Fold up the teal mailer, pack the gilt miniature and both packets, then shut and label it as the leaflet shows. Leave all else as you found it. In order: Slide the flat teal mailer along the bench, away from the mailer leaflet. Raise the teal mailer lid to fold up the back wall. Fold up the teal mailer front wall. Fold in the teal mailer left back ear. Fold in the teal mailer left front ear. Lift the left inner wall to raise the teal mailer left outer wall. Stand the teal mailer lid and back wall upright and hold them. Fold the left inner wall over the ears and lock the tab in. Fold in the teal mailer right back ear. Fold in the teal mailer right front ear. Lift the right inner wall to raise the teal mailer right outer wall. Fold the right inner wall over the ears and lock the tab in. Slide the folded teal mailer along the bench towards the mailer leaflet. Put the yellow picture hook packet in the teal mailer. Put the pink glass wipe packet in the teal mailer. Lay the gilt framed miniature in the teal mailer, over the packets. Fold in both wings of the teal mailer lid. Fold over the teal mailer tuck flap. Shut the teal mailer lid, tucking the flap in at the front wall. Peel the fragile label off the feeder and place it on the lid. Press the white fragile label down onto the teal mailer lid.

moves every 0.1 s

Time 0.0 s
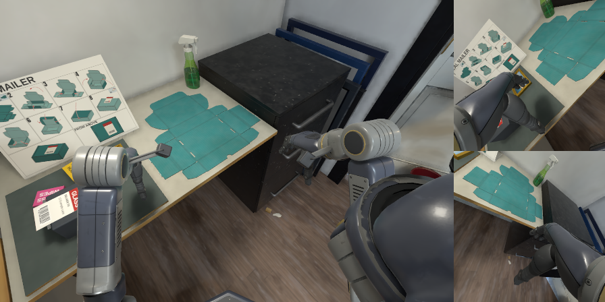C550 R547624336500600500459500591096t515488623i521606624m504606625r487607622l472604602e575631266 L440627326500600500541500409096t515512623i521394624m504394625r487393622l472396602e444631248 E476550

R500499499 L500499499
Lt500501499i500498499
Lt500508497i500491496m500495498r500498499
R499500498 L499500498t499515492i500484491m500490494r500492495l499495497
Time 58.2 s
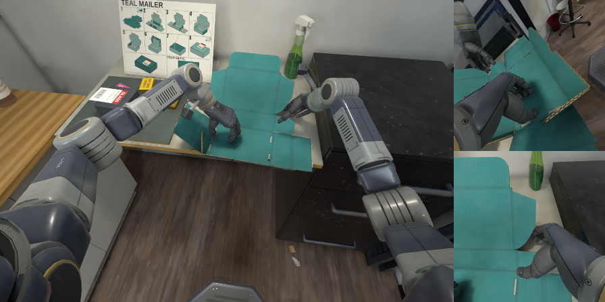C552 R549634390443582508545523587072t515503625i521590626m504591625r487591622l473591609e582605289 L496642371495600501402495517036t515478624i521429626m504427626r487427622l473425609e430587316 E508552

R482516489
R479512489e497510492 Li499486501
R479507490e497507494 Lm500503501
R485501490502500500500e499508492
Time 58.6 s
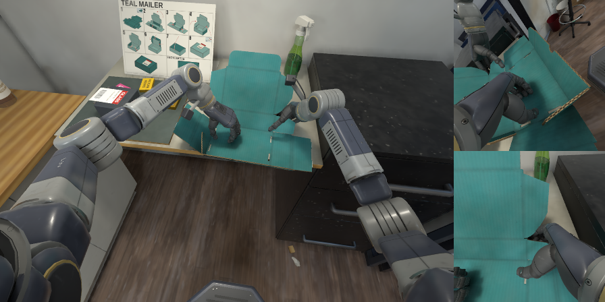C552 R542638385444582509545522586073t515503625i520591626m504591625r487591622l473592608e581611285 L496643371495600501402495517035t515478624i521429625m504427626r487427622l473425609e430587316 E508552

R489498488504500500500 Li499485501
R490501488508499499500
R491503490513499497500i501499500
R492504490515499496500 Li500484501
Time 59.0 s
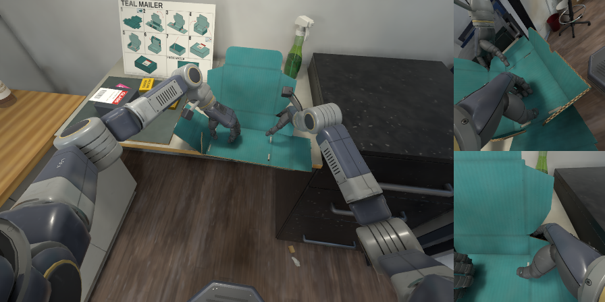C552 R540638381446581521546507589073t515503625i520591625m504591625r487591622l473592608e581618277 L496643371495600501402495517035t515478624i521429625m504428625r487427622l473425609e430587316 E508552

R493505490516499497500l499502499 Lm500502500
R494506491516499497500
R494506491516500496500i501499500
R495506492516500496500i501499500 Li500485501
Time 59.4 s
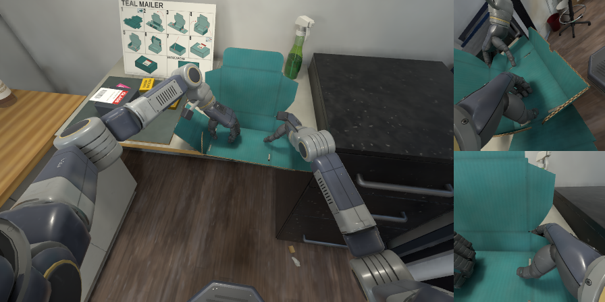C552 R538639377450576540546484588073t515503625i521591625m504591625r487591622l473590609e578627264 L496643371495600501402495517036t515478624i521426625m504429625r487427622l473425609e431587316 E508552

R496507492515500496500
R497508494510499498500l499504499 Li500487501
R497510496i500498500 Li500488501
R497514497500500499500i500497500 Lm499500500
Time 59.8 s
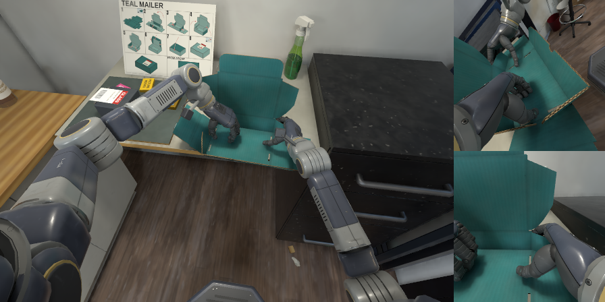C552 R538641375451572549545472585070t518506625i522591625m504591625r487591622l472594608e574632255 L495643372495600501401495516036t515478624i521426625m504429625r487427622l473425609e431587316 E508552

R496517498l501500500
R496516499t495495499 Li500488502
Rt492493499 Li500489502m500499501
Rt490491499l500499501 Lm500498501
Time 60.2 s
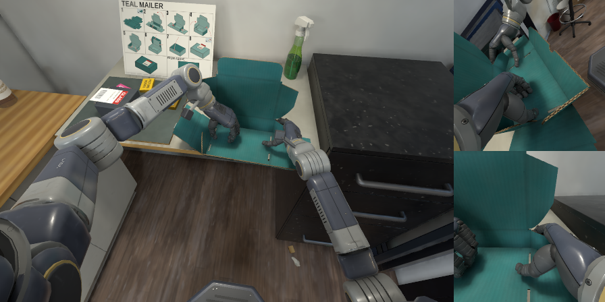C552 R538642375451572549545472585066t521509624i521590625m504591625r487591622l473593608e573632255 L495643372495600501401495516036t515478624i521427625m503429625r487427622l473425609e431587317 E508552

Rt489490500
Rt488488499 Li501489502m501498500
Rt487487499i499498501
Rt486486498 L498514500t500502500i501488501m501497500r500499500l500499500
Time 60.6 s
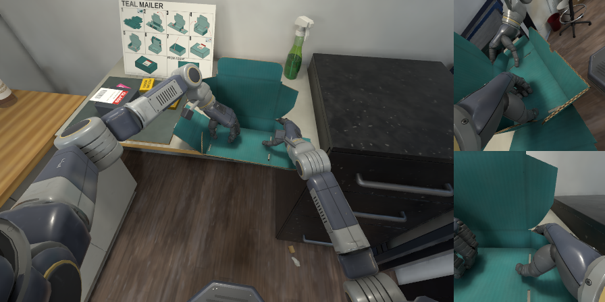C552 R538641375450572549545473585067t521509625i521590625m504591625r487591622l473592608e573632255 L495643372495600501401495516036t515478624i521427626m504427625r487427622l473425609e431587316 E508552

Rt485485498 L497499500t500510500i501478500m500490500r500491500l500493500
Rt484485497 L496477500t500518500i500467497m500484500r500483500l500483499
Rt483485497 L495457501t500524500i500469495m500480500r500481500l500481497
Rt482485497 L491447501501499500500t500521499i499494499r500486500e489474505
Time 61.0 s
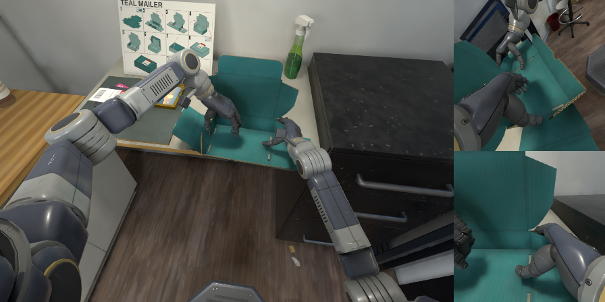C552 R537641374450571549545473585070t520506624i520590626m504591625r487591622l473592608e573632254 L493630371492600501402492516083t515499625i521393623m504409626r487409622l472406608e428583316 E508552

Rt481486497l500498501 L484450501499495495500t500509499i500507501l500495498e480480498
Rt480485496i501498500 L476456502497488489500t500500499i500512503e472492492
Rt482485496i501500500l500499500 L470466501496482485500t500497500i500506501
Rt492497499i501499500m500499500r500495500l500496501 L467476500495477483500
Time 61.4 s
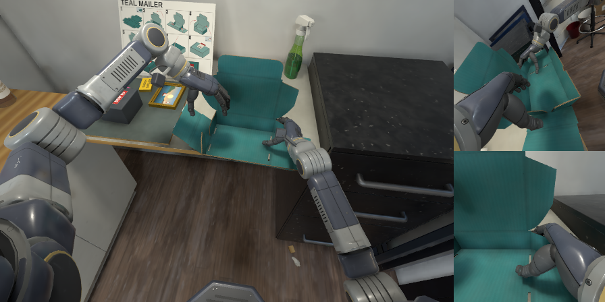C552 R538641374450571549545473585069t519506625i521590626m504591625r487591622l473590609e573632254 L483612371509600498401509495083t515502624i521404625m504405626r487405622l472404607e416579312 E508552

Rt495503500i500498500m500498500 L468485497494474485500
Rt496502500l499502499 L471491495494471488500
Ri500496500m500497500r500496500 L473495493494470491500e467516465
L474498492493470494500e470510465
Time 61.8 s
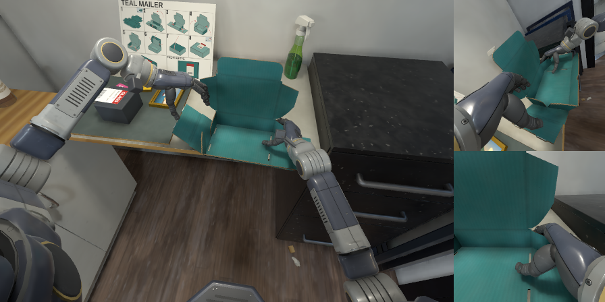C552 R537642374450572548545473585063t522510625i521589625m504588625r488585622l473586610e573632254 L472608369527596498415523452083t515502624i521405625m504405626r487405622l472404607e401588298 E508552

Rt493497500i500497500 L476501491493470495500e474509465
Rt493496500i500498500 L477504490493469495500e477510464
Ri500499500 L479509490494469495500e481511465
Rt492495500 L482514490495469494500e486513465
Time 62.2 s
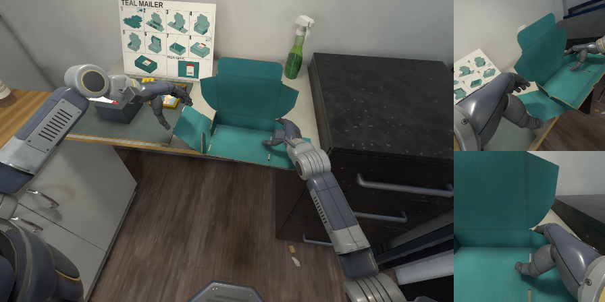C552 R537642374450572549545473585062t523511624i521589625m504587625r488583622l473587610e573632254 L462611365535594504449523417083t515502624i521405625m504405626r487405622l472404607e391592282 E508552

L485521489496469494500
L488527489497470494500
L491530489497470493500
Rt492494500 L492530489498469493500
